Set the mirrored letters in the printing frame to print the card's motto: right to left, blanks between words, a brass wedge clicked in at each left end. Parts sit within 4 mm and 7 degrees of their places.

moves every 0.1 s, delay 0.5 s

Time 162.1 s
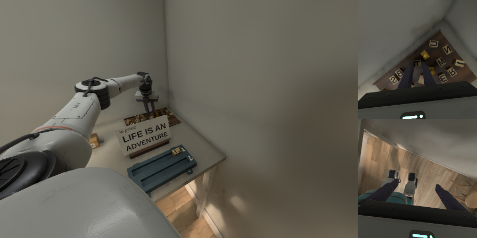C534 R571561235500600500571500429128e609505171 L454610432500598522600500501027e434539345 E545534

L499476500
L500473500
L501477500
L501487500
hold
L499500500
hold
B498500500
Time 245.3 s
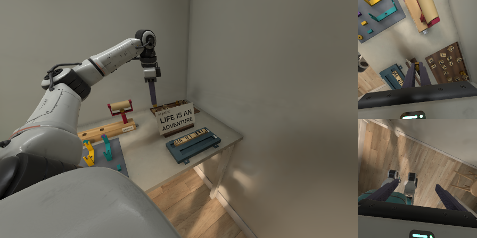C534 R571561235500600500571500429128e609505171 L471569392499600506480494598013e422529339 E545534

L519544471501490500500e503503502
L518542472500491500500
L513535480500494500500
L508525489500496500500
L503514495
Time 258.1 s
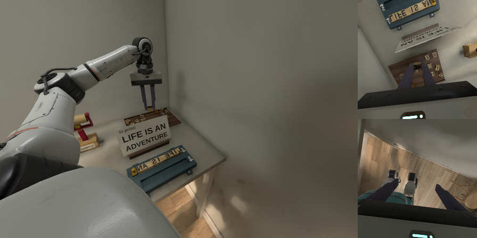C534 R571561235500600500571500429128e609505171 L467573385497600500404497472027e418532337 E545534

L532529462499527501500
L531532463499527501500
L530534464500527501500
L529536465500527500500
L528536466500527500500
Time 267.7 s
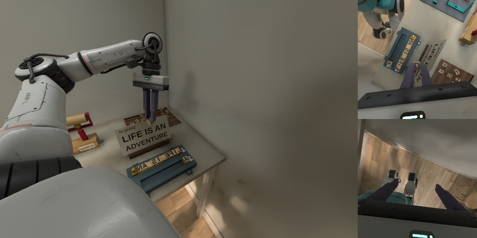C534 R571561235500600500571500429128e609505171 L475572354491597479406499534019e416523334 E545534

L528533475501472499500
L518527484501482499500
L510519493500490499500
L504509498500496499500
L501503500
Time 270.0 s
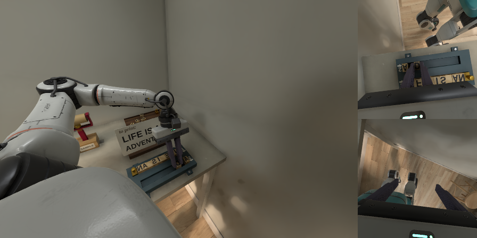C534 R571561235500600500571500429128e609505171 L502608329517595473414500448019e417536337 E545534

hold
hold
L500498500
L500487500
L498474502500503500500
L490466511502516501500
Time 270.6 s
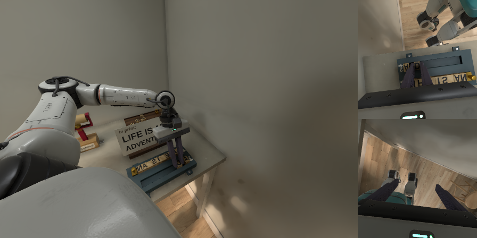C534 R571561235500600500571500429128e609505171 L502608330516595473414500448019e417535338 E545534

L482463522503531501504
L478464529504536501500
L477467531504536501500e510486503
L476469532504536501500e509486502
L476470534504535500500
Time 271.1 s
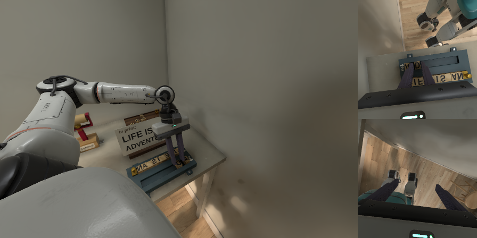C534 R571561235500600500571500429128e609505171 L502602330516595473413500450027e417535337 E545534

L475473537504535499500
L474476538505536499500
L473481540505536499500
L472487542504535498500e498495498
L472496543503535498500e495497497
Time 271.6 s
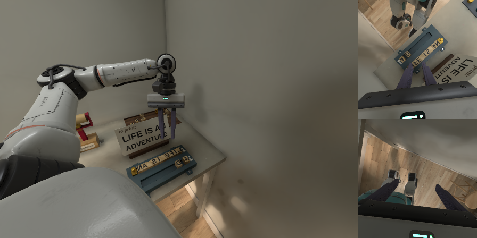C534 R571561235500600500571500429128e609505171 L492584344500597475400501505031e421528338 E545534

L472503544503535497500e495501498
L473511543503535497500
L474516542503536497500
L475521540502536496500
L477526538501535496500
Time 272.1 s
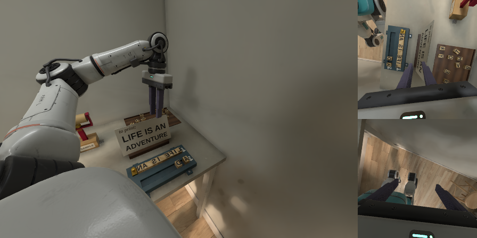C534 R571561235500600500571500429128e609505171 L475570367489599488430501572031e422526338 E545534

L478529537501535496500
L479531535501536496500
L479532534500536496500
L480531532500533497500
L485526524500526498500
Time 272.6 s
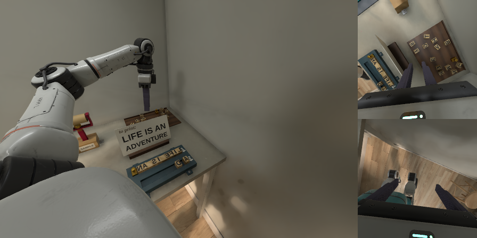C534 R571561235500600500571500429128e609505171 L461576390491600498491501600031e418529337 E545534

L491521516500517499500
L496513508501509499500
L499505503501503500500
hold
L500501500
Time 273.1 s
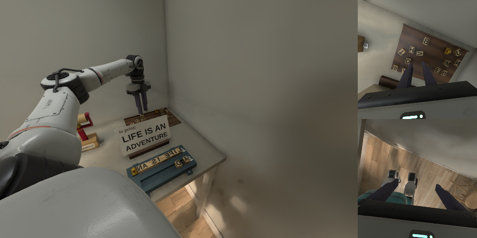C534 R571561235500600500571500429128e609505171 L449593408499600500554501584031e421532339 E545534

hold
hold
hold
L500510500
L500521500
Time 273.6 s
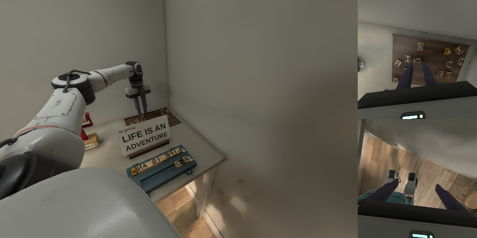C534 R571561235500600500571500429128e609505171 L446598413500600500568500574031e424533341 E545534

L500523500
L500519500
L500513500
L501507500500500500469
L501503500
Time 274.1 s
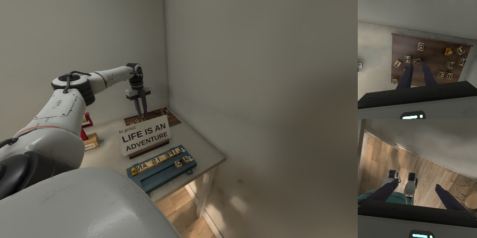C534 R571561235500600500571500429128e609505171 L446600413500600500568500574031e424534341 E545534

hold
hold
hold
hold
L500486500e500492499
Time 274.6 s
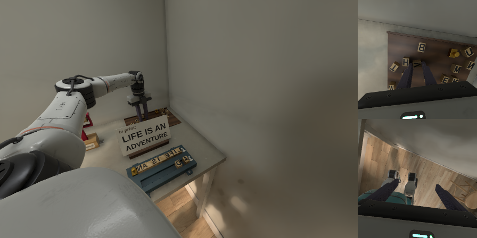C534 R571561235500600500571500429128e609505171 L446610413500600500567500574031e424537341 E545534

L501471498500502500500
L507460487499511500500
L513456475499520501500
L518457466499524502500
L521461460498526502500
L523463458498526502500
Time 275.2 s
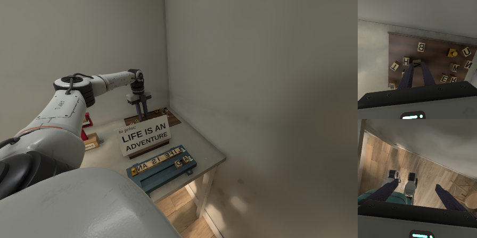C534 R571561235500600500571500429128e609505171 L447605413500600500568500574027e424535341 E545534

L524465457498526501500
L524468456498526501500
L525472454498526502500
L527480451499526502500e501491499
L529490449499526502500e501491499
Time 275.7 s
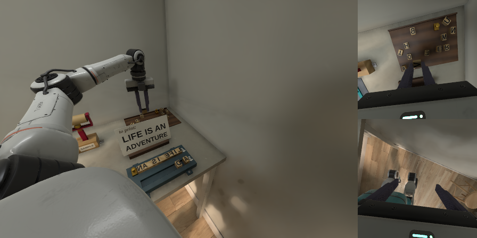C534 R571561235500600500571500429128e609505171 L456582396498600500591502541027e416532336 E545534

L529503449499526502500e502494500
L528516450498526501500
L527526453498526501500
L526532455499526501500
L525535457500526501500
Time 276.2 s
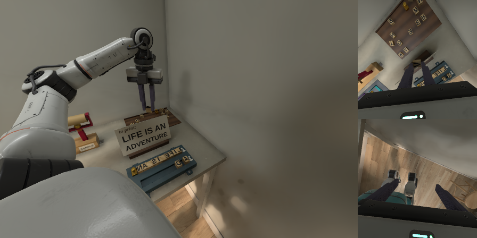C534 R571561235500600500571500429128e609505171 L470568371494600502599506492027e414530335 E545534

L525537458500526501500
L524539459499525501500
L522539462499524500500e523491509
L517533472500519500500e520495509
L510525483500512500500e513500507
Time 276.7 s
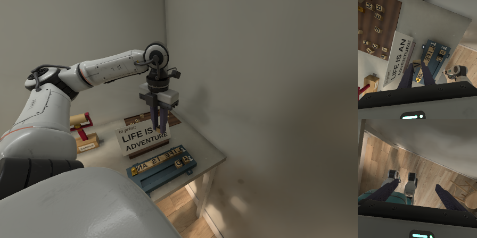C534 R571561235500600500571500429128e609505171 L484579345492599506583510445027e416529336 E545534

L505516492
L502506497499501499500
L500502499
hold
hold
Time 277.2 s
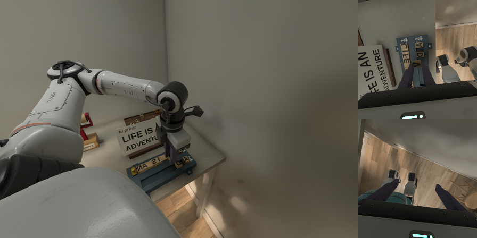C534 R571561235500600500571500429128e609505171 L495598327493599511554513417027e427526341 E545534

hold
L498509500
L497516500
L499513499
L502506497499500500500
L501505498494500497500
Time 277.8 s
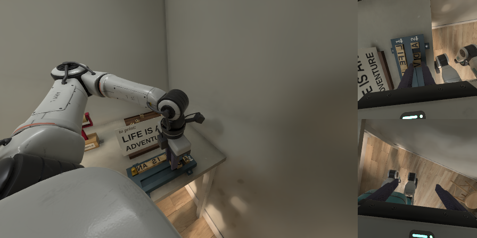C534 R571561235500600500571500429128e609505171 L496601326494599510552512415027e428526341 E545534

L501506501490501494500
L504505503492501495500
L509502506
L512501507
L511501507
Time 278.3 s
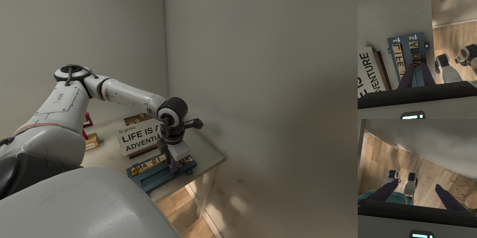C534 R571561235500600500571500429128e609505171 L495606325494599510552512415027e429528342 E545534

L507501505
hold
hold
hold
L500500500500499500510
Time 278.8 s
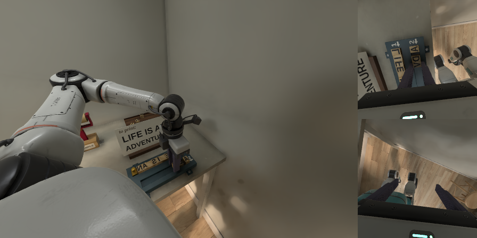C534 R571561235500600500571500429128e609505171 L498608327500600500551500414027e425531341 E545534

L500500500500499500509
hold
hold
hold
hold
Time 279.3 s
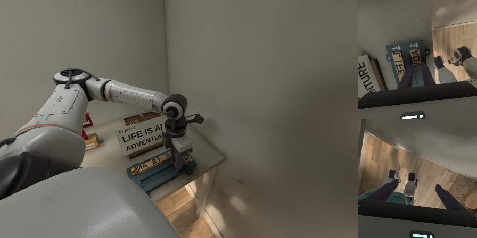C534 R571561235500600500571500429128e609505171 L500608329500600500551500414027e427531342 E545534

L500493500
L500480500e498492498
L497469508500491500500e493490495
L493466521500475500500
L490467530500465500503
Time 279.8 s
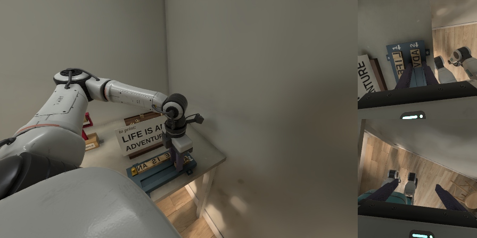C534 R571561235500600500571500429128e609505171 L500608329500600500552500415036e427530342 E545534

L488469535500464500500
L488471536500465500500
L488472537500464501500
L488473538500464501500
L487475539500465501500e501492499
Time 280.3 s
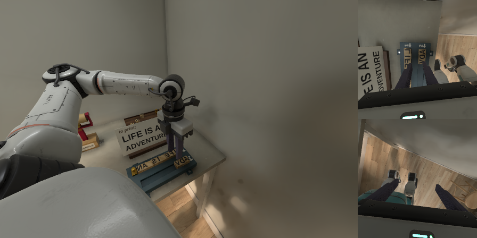C534 R571561235500600500571500429128e609505171 L498594335500600500572500430036e424528340 E545534

L486478541501465500500e502491499
L486481542501465500500
L486487543501465501500
L486493545501465501500
L485500546501465500500
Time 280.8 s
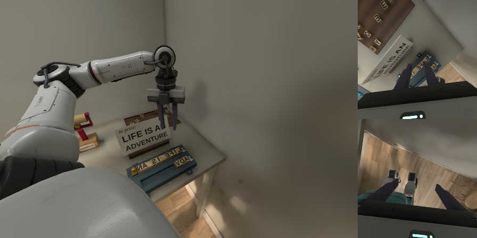C534 R571561235500600500571500429128e609505171 L491578356500600499600500493039e420527338 E545534

L485508545501465500500
L486516543501465501500e513497505
L487523541501465501500e515498506
L488528539501465500500
L488532537501465500500
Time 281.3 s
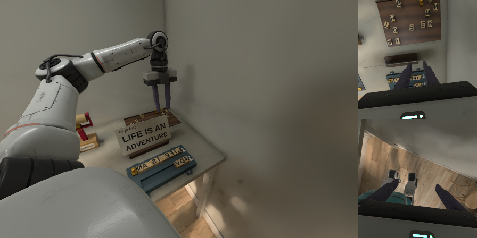C534 R571561235500600500571500429128e609505171 L483570380500600499581500558039e423524339 E545534

L489534535501466500500
L490535534501466501500
L492532529501470501500
L495526520502479500500
L497517511502488500500
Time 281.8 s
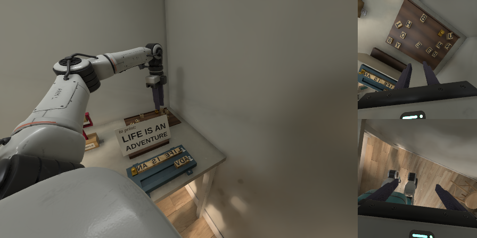C534 R571561235500600500571500429128e609505171 L475581403500600499525501597039e431523342 E545534

L499508505
hold
hold
L500500500500500500500
hold
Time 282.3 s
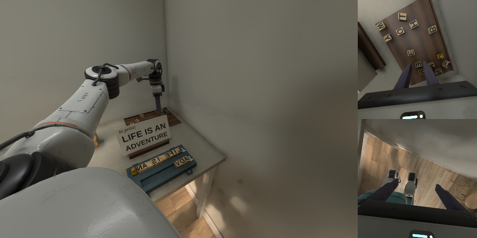C534 R571561235500600500571500429128e609505171 L471597417500600500472501596039e444529346 E545534

hold
B495500500
B484500500
L499499499 B472500500
B468500500
B475500500
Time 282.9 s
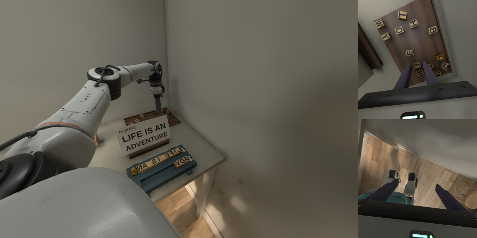C534 R571561235500600500571500429128e609505171 L471598418500600500470500596039e445530347 E545534

hold
hold
hold
hold
hold
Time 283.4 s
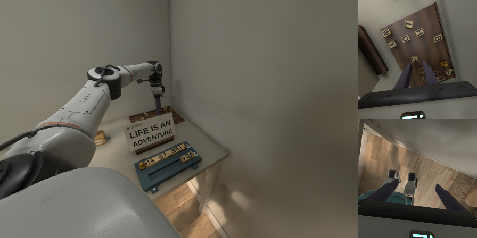C534 R571561235500600500571500429128e609505172 L471598418500600500471500596039e445530347 E545534

hold
L500511500
L500521500500501500500
L500523501
L501520501
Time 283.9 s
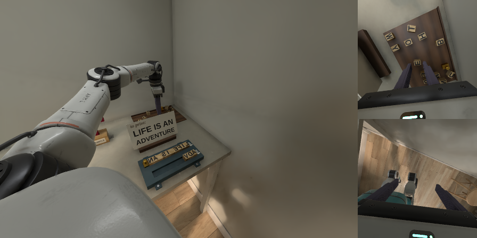C534 R571561235500600500571500429128e609505171 L471598418500600500471500596039e445530347 E545534

L500513500
L499507500500500500461
L500503500
hold
hold
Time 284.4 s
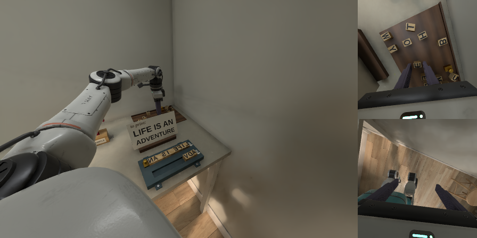C534 R571561235500600500571500429128e609505171 L471604418500600500471500596039e445533347 E545534

hold
hold
hold
hold
L500487500
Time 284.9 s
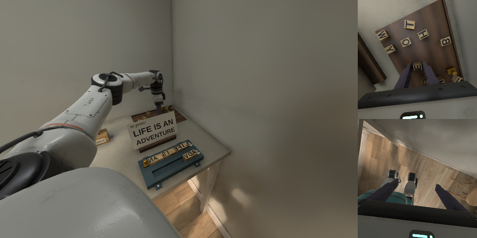C534 R571561235500600500571500429128e609505171 L471610418500600500471500596039e445535347 E545534

L500473499
L503460491501498500500
L508453481501497501500
L511453473501497501500
L513456468501497500500
L514459465500496500500
L515461462500496501500e487487492
